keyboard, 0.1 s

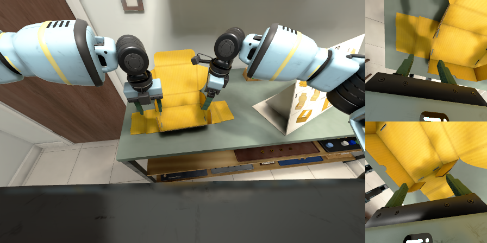R 99 364 371, -16 99 0, 20 3 98, 98. L -122 362 304, 0 100 1, 98 0 18, 60. Base. Head -1 55. Camera 470, 0 82 57, 100 0 0

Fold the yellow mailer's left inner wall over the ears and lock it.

R> a9 f11 s2 i1 q6 L> a20 f6 s5 i1 l1
